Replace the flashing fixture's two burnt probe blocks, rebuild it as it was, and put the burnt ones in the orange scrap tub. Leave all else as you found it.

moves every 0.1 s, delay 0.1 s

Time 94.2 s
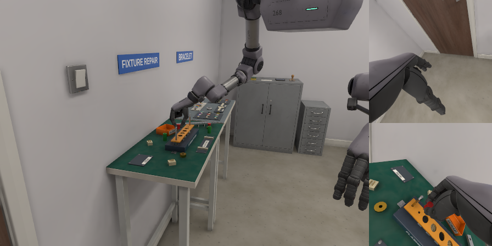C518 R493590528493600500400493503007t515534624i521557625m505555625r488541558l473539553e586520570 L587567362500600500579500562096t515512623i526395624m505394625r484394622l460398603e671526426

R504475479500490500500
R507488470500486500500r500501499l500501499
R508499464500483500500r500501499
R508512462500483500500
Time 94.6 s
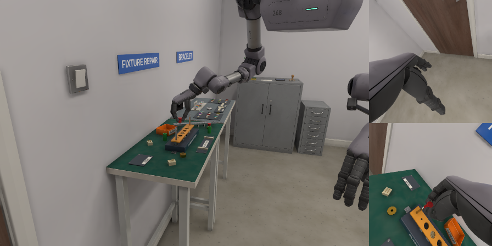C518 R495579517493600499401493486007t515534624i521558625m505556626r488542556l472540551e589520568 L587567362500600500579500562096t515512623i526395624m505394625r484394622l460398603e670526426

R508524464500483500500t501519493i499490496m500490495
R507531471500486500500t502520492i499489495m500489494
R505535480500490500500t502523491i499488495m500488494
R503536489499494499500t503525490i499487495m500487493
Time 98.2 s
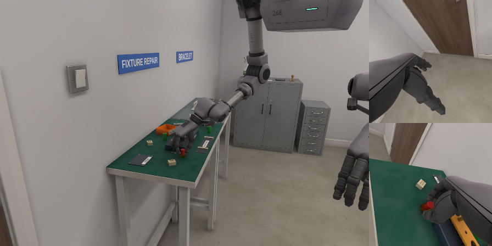C518 R498611501493600498408493461029t515524624i522568625m505568625r488542559l473538554e588530547 L587567362500600500579500562096t515512623i526395624m505394625r484394622l460398603e670526426

Rt500489500i501511500m500511500r500499505l500500503
Rt500491500i501509500m500509500r500499504l500500502
Rt500495500
Rt500499500
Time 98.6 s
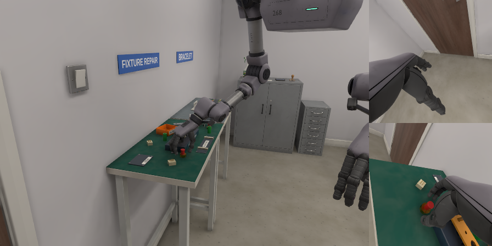C518 R498611501493600498408493461052t515513624i523580625m505580625r489541565l473538558e588530547 L587567362500600500579500562096t515512623i526395624m505394625r484394622l460398603e670526426

hold
R500499500
R500495500
R500488500
R500478500
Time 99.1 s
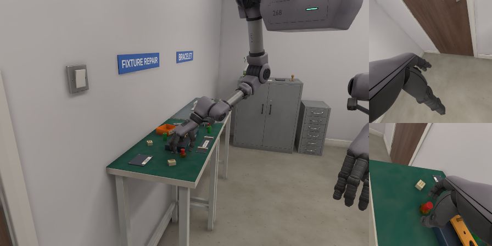C518 R498610501493600498408493461056t515511624i524582625m505582625r489540566l473538559e588529547 L587567362500600500579500562096t515512623i526395624m505394625r484394622l460398603e670526426

R500469502
R500465508500503499500
R500464516500507499500
R500463526500511499500
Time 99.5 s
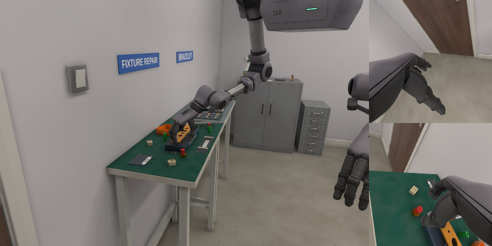C518 R499595503494600498407494464056t515512624i524582625m505583625r489540566l473538559e591527551 L587567362500600500579500562096t515512623i526395624m505394625r484394622l460398603e670526426

R500465533501514499500
R500471538501516499500
R500481539500517499500
R499492541500517498500
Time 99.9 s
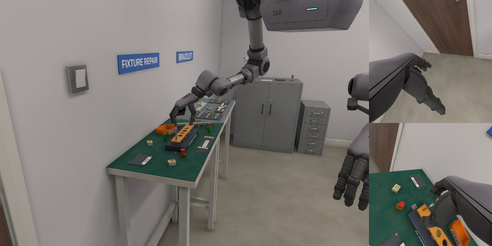C518 R499582518495600499401495485056t515512624i524582625m505583625r489540566l473538559e593521565 L587567362500600500579500562096t515512623i526395624m505394625r484394622l460398603e671526426

R499503540501517498500
R500515540501517499500
R501525539500517499500
R500532537500516499500
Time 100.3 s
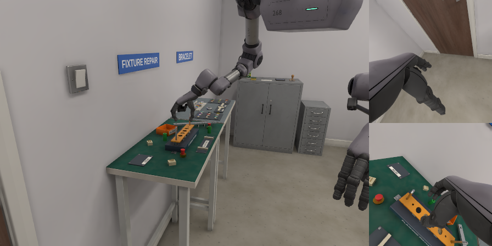C518 R499585536498600501401498511056t515512624i524582625m505583625r489540566l473538559e588513579 L587567362500600500579500562096t515512623i526395624m505394625r484394622l460398603e671526426

R500534531500513499500
R500534521500509499500
R501531512500505499500
R500523504
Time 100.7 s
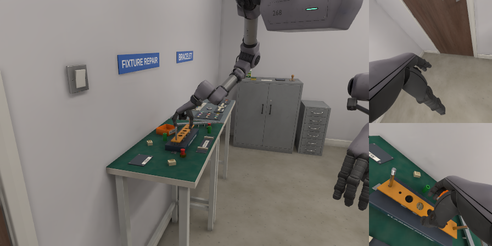C518 R499599548500600500404500528056t515512624i524582625m505583625r489540566l473538559e585513581 L587567362500600500579500562096t515512623i526395624m505394625r484394622l460398603e671526426

R500514501
R500506500
hold
hold
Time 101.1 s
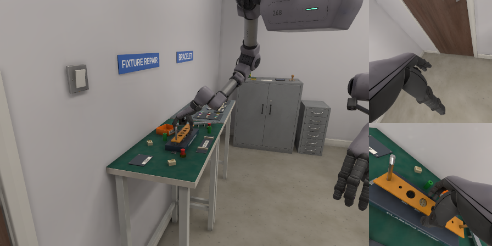C518 R499605549500600500404500529056t515512624i524582625m505583625r489540566l473538559e584516577 L587567362500600500579500562096t515512623i526395624m505394625r484394622l460398603e670526426

hold
Rt500504500i500496500m500497500
Rt500508500i499493500m500493500
Rt500511500i499490500m500490500
Rt500510500i499490500m500489500
Rt500504500i500498500m500499500r500500499
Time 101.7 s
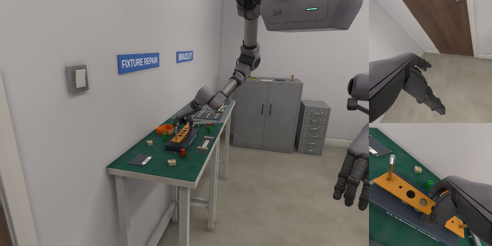C518 R499605549500600500404500529043t515518624i523576625m505576625r489540566l473538559e584516577 L587567362500600500579500562096t515512623i526395624m505394625r484394622l460398603e670526426

Rt501515497i500495499m500496498r500500497l500500498
Rt502526493i499490497m500492496
Rt503526492i499488497m500489496r500500497l500500497
R500498500t503527492i499484497m500485496r500500497
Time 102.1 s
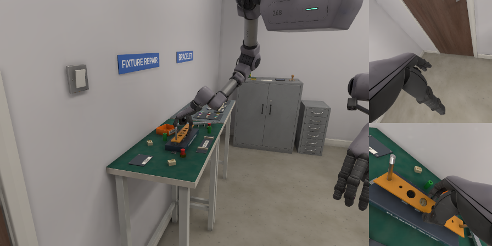C518 R499605549500600500404500529039t515521624i523575625m505575625r489540564l473538558e584516577 L587567362500600500579500562096t515512623i526395624m505394625r484394622l460398603e670526426

R500493500l500500498
R499487500r500500497l500500498
R499481500m500486496l500500498
R500477500r500501497l500501498
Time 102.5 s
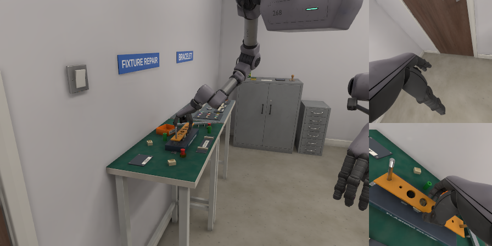C518 R499602549500600500404500529038t515521624i523574625m505574625r489540560l473538555e585515579 L587567362500600500579500562096t515512623i526395624m505394625r484394622l460398603e670526426

R500476500
R500476500r500501498l500501498
R500477500
R500479500r500501498l500501498
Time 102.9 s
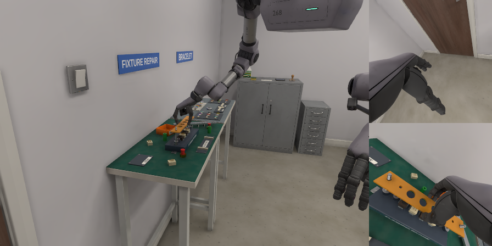C518 R499591549500600500404500529038t515521624i523574625m505574625r488541557l473539553e584509585 L587567362500600500579500562096t515512623i526395624m505394625r484394622l460398603e671526426

R500483500
R499488500
hold
hold
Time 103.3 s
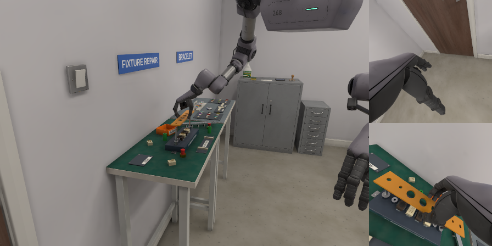C518 R499584549500600500404500529038t515521624i523574625m505574625r488542556l472540551e582505590 L587567362500600500579500562096t515512623i526395624m505394625r484394622l460398603e670526426

hold
hold
R505500498
R512500496
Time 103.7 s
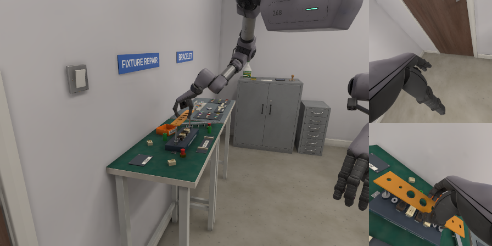C518 R499584548500600500404500529038t515521624i523574625m505574625r488542555l472540551e581505590 L587567362500600500579500562096t515512623i526395624m505394625r484394622l460398603e670526426

R522502493
R531505490
R540514487500500501500
R545523486
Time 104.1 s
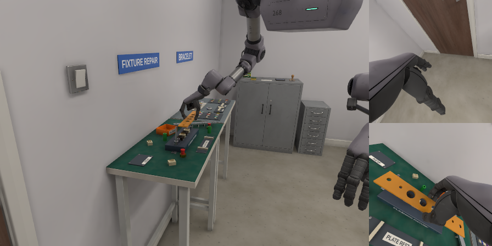C518 R510585545500600500404499529038t515521624i523574625m505574625r488542555l472540551e592507585 L587567362500600500579500562096t515512623i526395624m505394625r484394622l460398603e670526426

R540531487
R531536490
R520537494
R511536497
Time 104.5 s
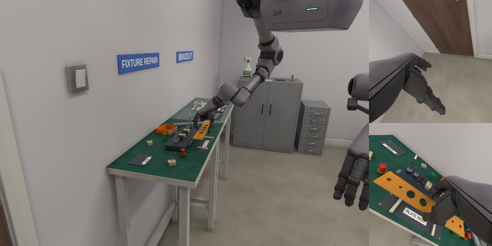C518 R526600540499600501404499529038t515521624i523574625m505574625r488542555l472540551e610510570 L587567362500600500579500562096t515512623i526395624m505394625r484394622l460398603e670526426

R503531499
R500526500
R500518501
R500509501
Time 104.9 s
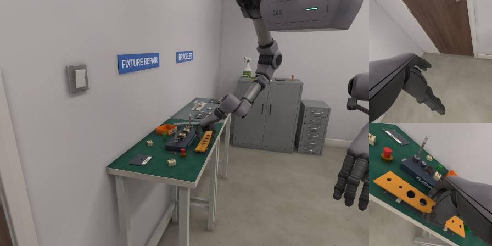C518 R528613539499600500404499529038t515521624i523574625m505574625r488542555l472540551e607514565 L587567362500600500579500562096t515512623i526395624m505394625r484394622l460398603e670526426

R500503500
R500501500
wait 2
Rt502514497i499492498m500493498
Rt501500500i500499500m500499500
Rt500499500i500501500m500501500
hold
Rt500501500i500501500m500501500
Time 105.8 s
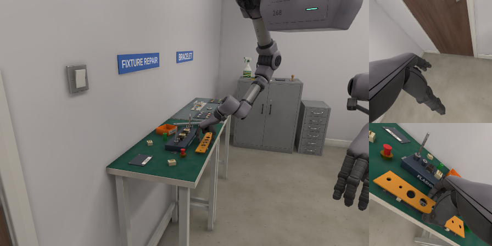C518 R528614539499600500404499529041t515519624i523575625m505575625r488542555l472540551e606515564 L587567362500600500579500562096t515512623i526395624m505394625r484394622l460398603e670526426

R500500500t500499500i500501500m500501500
Rt500496500i500505500m500505500r500500501
Rt500491500i501508500m500508500r500499505l500499504
Rt500493500i501506500m500506500r500497506l501498505
Rt500496500i500502500m500502500r500498507l501498506
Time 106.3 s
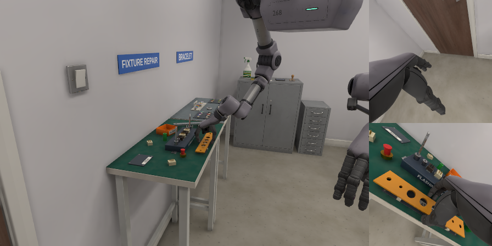C518 R528614539499600500404499529054t515513624i524582625m505582625r488541558l473539553e606515564 L587567362500600500579500562096t515512623i526395624m505394625r484394622l460398603e670526426

Rr500499505l500499505
Rr500500504
Rt500501500
Rl500500501
hold
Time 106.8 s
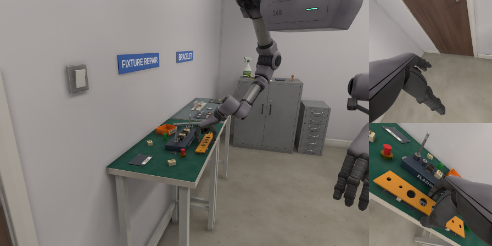C518 R528614539499600500404499529056t515511624i524582625m505582625r489540565l473537559e606515564 L587567362500600500579500562096t515512623i526395624m505394625r484394622l460398603e670526426

R500499500
R500496500
R500492500
R497484499
R491474499
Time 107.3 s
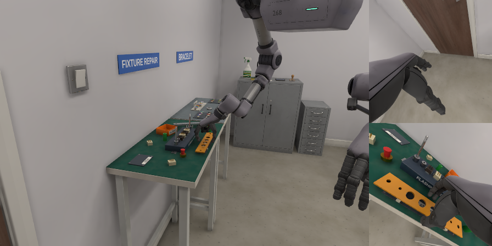C518 R527611539499600500404499529056t515511624i524582625m505582625r489540566l473537559e607514565 L587567362500600500579500562096t515512623i526395624m505394625r484394622l460398603e670526426

R481469498
R471472496
R462480494
R456490493
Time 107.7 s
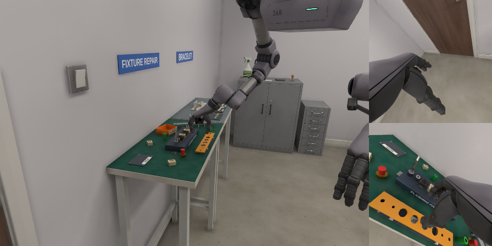C518 R518599538499600500404499529056t515511624i524582625m505582625r489540566l473537559e605513568 L587567362500600500579500562096t515512623i526395624m505394625r484394622l460398603e671526426

R456498494
R460502495500501499500
R468509496
R479517497
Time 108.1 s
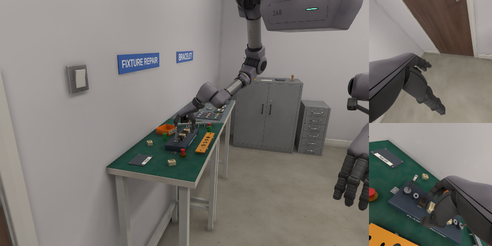C518 R499599535500600500404500529056t515511624i524582625m505582625r489540566l473537559e590520568 L587567362500600500579500562096t515512623i526395624m505394625r484394622l460398603e671526426

R489520498
R495516499
R499510500
hold
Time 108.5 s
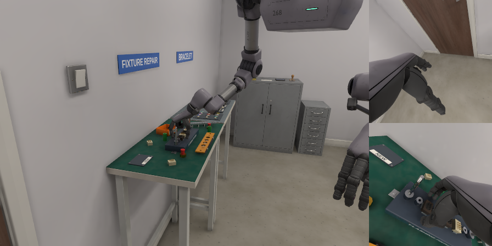C518 R495606535500600500404500530056t515511624i524582625m505582625r489540566l473537559e584524564 L587567362500600500579500562096t515512623i526395624m505394625r484394622l460398603e670526426

hold
hold
Rt500504500i500497500m500497500
Rt500507500i499493500m500493500
Rt500510500i499490500m500490500
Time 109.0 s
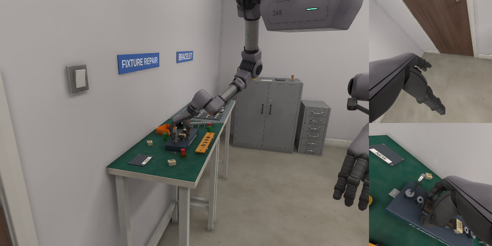C518 R495606535500600500404500530053t515513624i524581625m505581625r489540566l473537559e584524564 L587567362500600500579500562096t515512623i526395624m505394625r484394622l460398603e670526426

Rt500511500i499489500m500489500
Rt500510500i499489500m500489500
Rt500510500i499494500m500495500
Rt500503500i499494500m500495500
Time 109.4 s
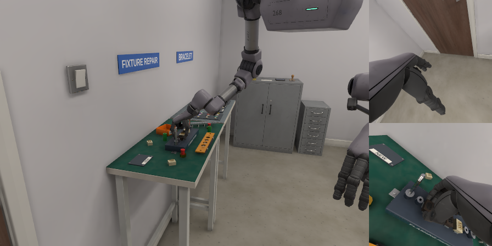C518 R495606535500600500404500530030t515524624i522569626m505569625r489540566l473537559e584524564 L587567362500600500579500562096t515512623i526395624m505394625r484394622l460398603e670526426

Rt501501499i500497499m500498499
Rt501508498i500494498m500495498r500501498l500500498
Rt502515496i499492497m500493497r500500497
R501498500t502516496i499492498r500500497l500500497
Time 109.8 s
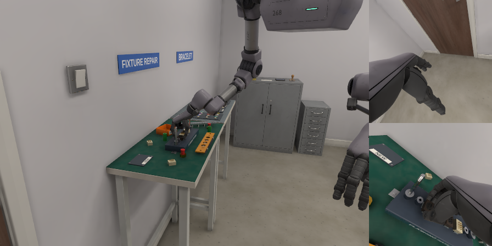C518 R495606535500600500404500530026t515525624i522566625m505567625r489540564l473537558e584524564 L587567362500600500579500562096t515512623i526395624m505394625r484394622l460398603e670526426

R501494500t502517496i499491498m500492498r500500497
R499487502500502500500r500500497l500500498
R497479505500506501500l500500498
R494478511499512501500m500492497r500501497l500500498
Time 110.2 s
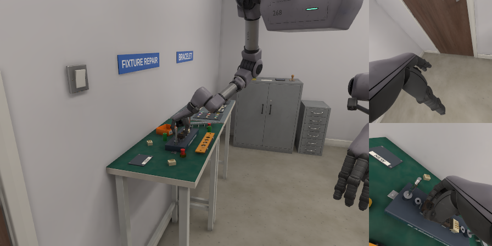C518 R495602536500600500405500532025t515526624i522566625m505566625r489540561l473537556e584524565 L587567362500600500579500562096t515512623i526395624m505394625r484394622l460398603e670526426

R491485518497520501500
R487491526496529502500r500501497l500501498
R484497532496536503500
R483500536497541504500
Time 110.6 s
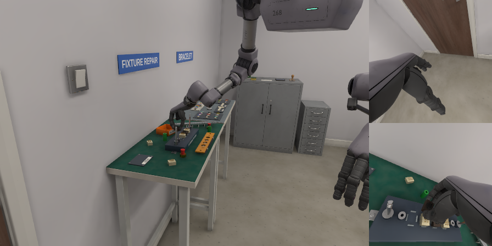C518 R490596545497600496422500563025t515526624i522566625m505566625r488541557l473538553e580522570 L587567362500600500579500562096t515512623i526395624m505394625r484394622l460398603e671526426

R482500538497544505500t501516495r500501499l500501498
R482500539498545506500
R482500539499544506500
R482500538500544506500
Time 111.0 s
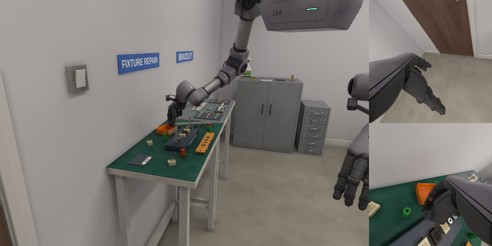C518 R482597561485599496477500597025t514526624i522566625m505566625r488542556l472539551e567522572 L587567362500600500579500562096t515512623i526395624m505394625r484394622l460398603e671526426

R482499536501543506500
R483502533502540505500
R486507527502533504500
R490510519502524503500
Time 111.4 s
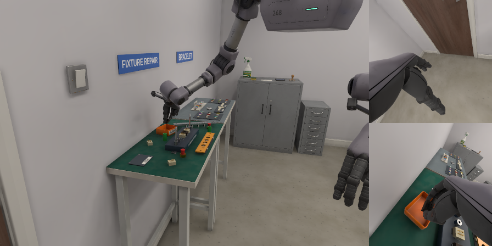C518 R475597577478597509537500593025t514526624i522566625m505566625r488542556l472539551e550521571 L587567362500600500579500562096t515512623i526395624m505394625r484394622l460398603e671526426

R494511513501516502500t502516496r500501500l500501500
R497509506501508501500
hold
R500501500
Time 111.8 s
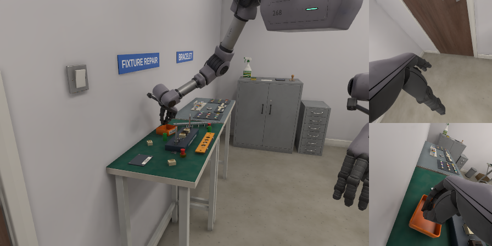C518 R472601582478596515556500583025t514526624i522566625m505566625r488543556l472540551e542522565 L587567362500600500579500562096t515512623i526395624m505394625r484394622l460398603e670526426

hold
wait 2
R499506500499501500500
R498513500
R499521499
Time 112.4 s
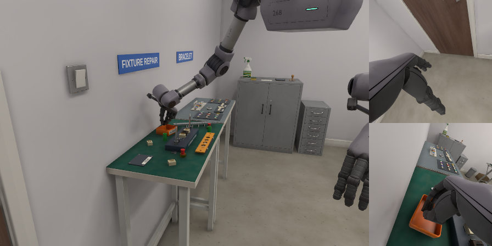C518 R472602582478596515556500583025t514526624i522566625m505566625r488543556l472540551e542522564 L587567362500600500579500562096t515512623i526395624m505394625r484394622l460398603e670526426

R500525499
R501520499
R500511499
R500504500
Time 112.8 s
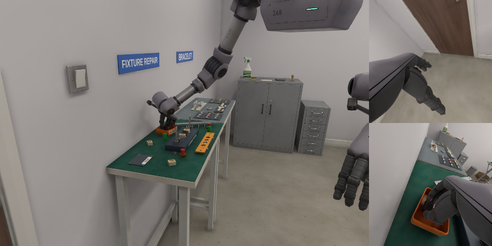C518 R472612582479597514556500583025t515526624i522566625m505566625r488543556l472540551e539525556 L587567362500600500579500562096t515512623i526395624m505394625r484394622l460398603e670526426

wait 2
Rt501512497i500493498m500494498
Rt500504499i500498499m500498499
Rt500499500i500501500m500501500
hold
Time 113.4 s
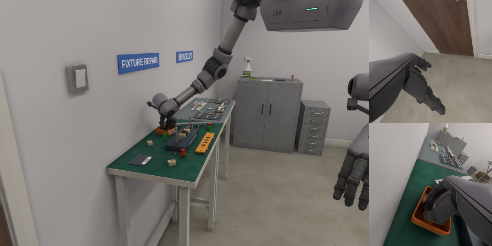C518 R472612582478597514556500583026t514525624i522566625m505566625r488543556l472540551e538525555 L587567362500600500579500562096t515512623i526395624m505394625r484394622l460398603e670526426

Ri500501500m500501500
R500500501t500499500i500501500m500501500
Rt500498500i500503500m500503500
Rt500497500i500502500
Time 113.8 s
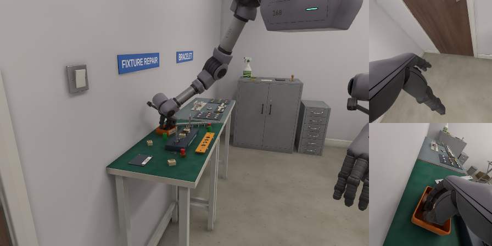C518 R472613582478597514556500583029t514524624i522568625m505568625r488543556l472540551e538525555 L587567362500600500579500562096t515512623i526395624m505394625r484394622l460398603e670526426

Rt500499500i500502500r500499501l500499501
Ri500502500m500501500r500499505l500499504
Ri500501500r500497507l500499504
Rr500498506l500499505
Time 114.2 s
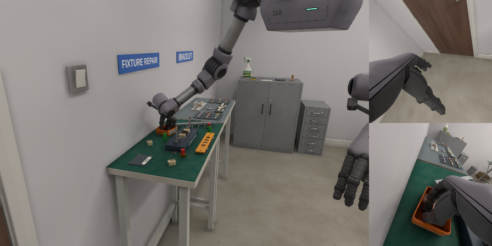C518 R472613582478597514556500583034t514522624i523571626m505570625r488542558l472539552e538525555 L587567362500600500579500562096t515512623i526395624m505394625r484394622l460398603e670526426

R500498500r500499504l500499504
R500492500
R500485500
R500475500r500500501l500500501
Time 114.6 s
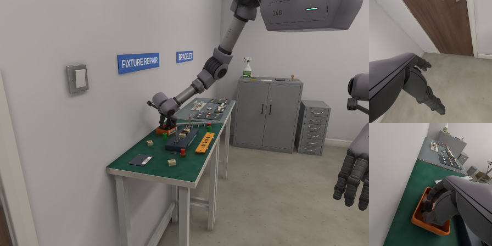C518 R472611582478597515556500583034t514522624i523571626m505571625r489540564l473538558e539525556 L587567362500600500579500562096t515512623i526395624m505394625r484394622l460398603e670526426

R501469499500498499500r500500501
R504475496500491498500r500500501
R509485492499483498500
R515493487498473497500
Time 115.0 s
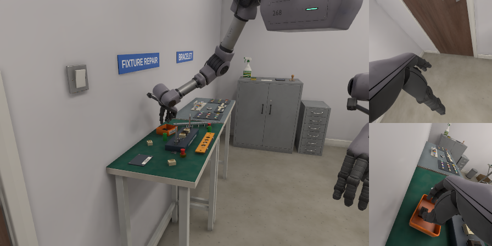C518 R473600581478597513551499586034t514522624i523571626m505571625r489540565l473538559e544521566 L587567362500600500579500562096t515512623i526395624m505394625r484394622l460398603e670526426

R519498483498464495500
R523500478499457493500
R524501476500454493500l500500501
R524501476500453494500
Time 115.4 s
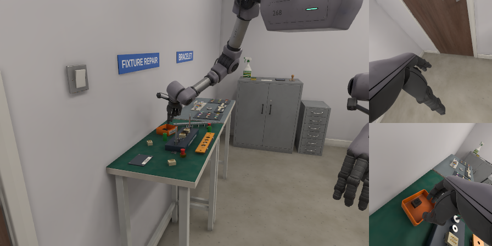C518 R481598573482598501502499600034t514522624i523571626m505571625r489540565l473538559e559519576 L587567362500600500579500562096t515512623i526395624m505394625r484394622l460398603e670526426

R524500475501451494500
R524500475503452494500
R524500475504453495500
R521501478503459497500
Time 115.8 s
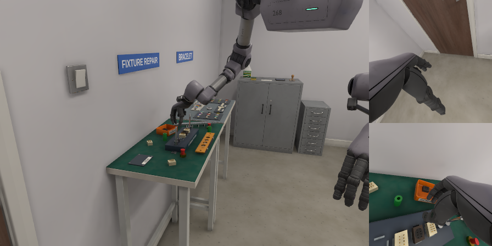C518 R492598562494600496435500576034t514522624i523571626m505571625r489540565l473538560e575514582 L587567362500600500579500562096t515512623i526395624m505394625r484394622l460398603e670526426

R517501483503467498500
R512503488502477498500
R507504492501485499500
R503503496500493500500
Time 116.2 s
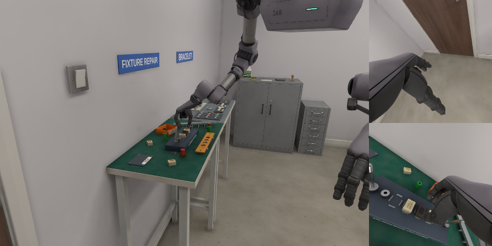C518 R499598555500600500407500538034t514522624i523571626m505571625r489540565l473538560e583510584 L587567362500600500579500562096t515512623i526395624m505394625r484394622l460398603e670526426

hold
hold
hold
hold
R500503500t501497500i500504500m500504500
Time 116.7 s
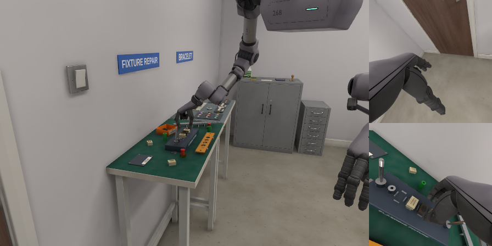C518 R501599553500600500404500529034t514522624i523571626m505571625r489540565l473538560e584510585 L587567362500600500579500562096t515512623i526395624m505394625r484394622l460398603e670526426

R500507500t501496500
R500513500
R500517499
R500514500
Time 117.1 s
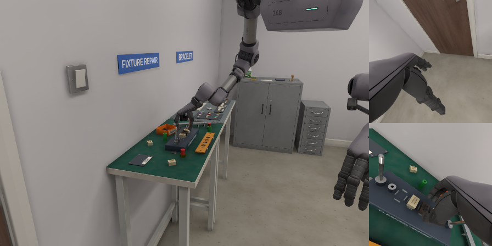C518 R500602553500600500404500529041t515519624i523575626m505574625r489540565l473538560e584512583 L587567362500600500579500562096t515512623i526395624m505394625r484394622l460398603e670526426

R500509500
hold
R500501500
hold
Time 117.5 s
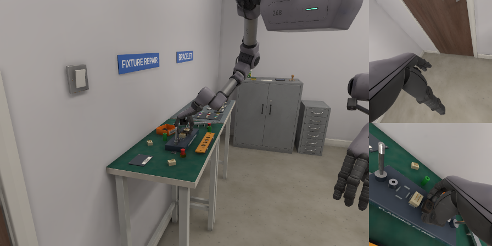C518 R501606553500600500404500529041t515518624i523575626m505575625r489540565l473538560e584514580 L587567362500600500579500562096t515512623i526395624m505394625r484394622l460398603e670526426

hold
Rt500501501i500497500m500498500
Rt500505501i499494500m500495500
Rt500508500i499491500m500491500
Rt500511500i499494500m500495500
Rt500505500i499494500m500495500
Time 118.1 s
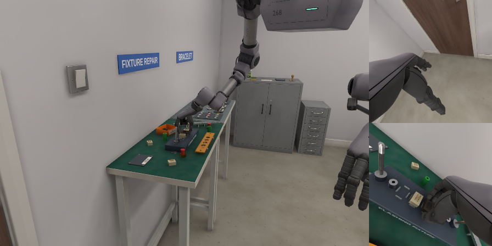C518 R500606553500600500404500529032t515522625i522569626m505570625r489540565l473538560e584514580 L587567362500600500579500562096t515512623i526395624m505394625r484394622l460398603e670526426

Rt500502499i500497499m500498499
Rt501508497i500494498m500495498r500500499l500500498
Rt501515495i499492497m500493497r500500497
Rt501518495i499491497m500492497l500500497
